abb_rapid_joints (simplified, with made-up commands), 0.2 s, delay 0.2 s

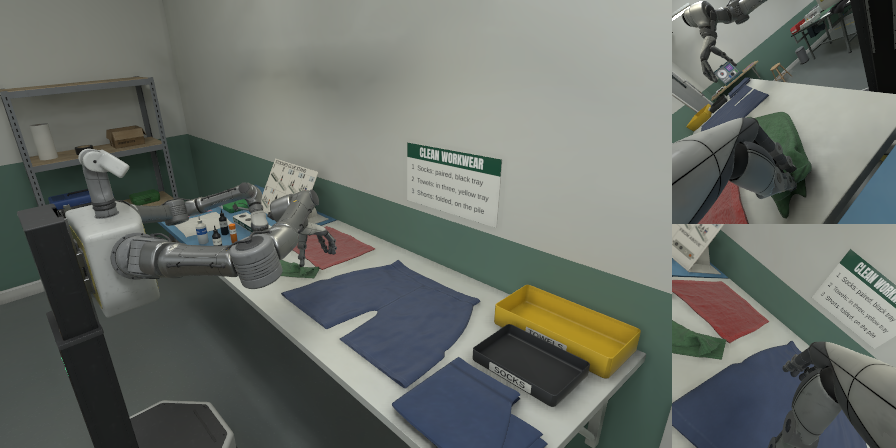R joints 66 88 -55 112 -102 64 -139, 580 -324 192, 0 0 -100, 100 8 0, 104, tips 9 -10 133, 25 111 135, 6 113 135, -12 113 132. L joints 54 46 -38 84 103 -88 -65, 652 201 37, -1 -4 -100, 29 96 -4, 0, tips 17 -41 136, 26 -55 136, 6 -55 136, -11 -51 132. Torso joints 632. Base. Camera -167 -1429 851, 56 73 -38, 78 -63 -6
T_ROB_R: MoveAbsJ [66.4,87.9,-54.7,111.7,-102.4,63.8,-139.3], v10, fine, tool0;
T_ROB_R: g_MoveTo 103.7;
T_ROB_R: Set_thumb [8.8,-9.7,132.6];
T_ROB_R: Set_index [24.9,110.9,135.4];
T_ROB_R: Set_middle [6.3,112.6,135.1];
T_ROB_R: Set_ring [-11.7,112.9,131.6];
T_ROB_L: MoveAbsJ [54.2,45.6,-37.8,84.5,103.1,-88.4,-64.7], v10, fine, tool0;
T_ROB_L: g_MoveTo 0.0;
T_ROB_L: Set_thumb [16.8,-40.7,135.8];
T_ROB_L: Set_index [26.0,-55.0,136.0];
T_ROB_L: Set_middle [6.4,-54.5,135.6];
T_ROB_L: Set_ring [-11.4,-51.1,131.8];
Set_torso [632.5];
Set_base [0.0,0.0,0.0];

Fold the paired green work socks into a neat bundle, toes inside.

T_ROB_R: Set_thumb [8.7,-9.8,132.6];
T_ROB_R: Set_index [24.9,112.9,135.2];
T_ROB_R: Set_middle [6.2,112.9,135.1];
T_ROB_R: Set_ring [-11.6,113.1,131.5];
T_ROB_L: MoveAbsJ [53.7,45.6,-37.0,82.5,104.1,-88.5,-66.5], v40, fine, tool0;
T_ROB_L: Set_thumb [17.8,-52.7,131.8];
T_ROB_L: Set_index [24.0,-51.0,134.0];
T_ROB_L: Set_middle [6.4,-55.5,134.6];
T_ROB_L: Set_ring [-11.4,-57.1,131.8];
Set_base [-0.1,0.0,0.0];
